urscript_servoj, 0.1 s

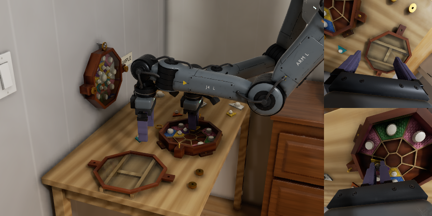R joints 8 5 -35 85 39 -95 7, 421 -137 44, -3 -14 -99, 21 97 -14, 15. L joints 24 -6 -14 74 0 -99 15, 556 109 138, 0 0 -100, 0 100 0, 94. Torso joints 633. Base. Camera 341 1191 719, 14 -90 -42, -99 -15 0
servoj([0.1425, 0.0892, -0.6167, 1.4751, 0.6853, -1.6630, 0.1280]) # right
rq_move(213) # right
servoj([0.4250, -0.1089, -0.2357, 1.2880, -0.0028, -1.7257, 0.2619]) # left
rq_move(0) # left
set_torso([0.633])
set_base([0.000, 0.000, 0.0000])

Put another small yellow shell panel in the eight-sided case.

servoj([0.1406, 0.0737, -0.6078, 1.4451, 0.6794, -1.6374, 0.1269]) # right
rq_move(255) # right
servoj([0.4259, -0.1092, -0.2348, 1.2870, -0.0030, -1.7257, 0.2614]) # left
set_base([0.000, 0.000, -0.0002])
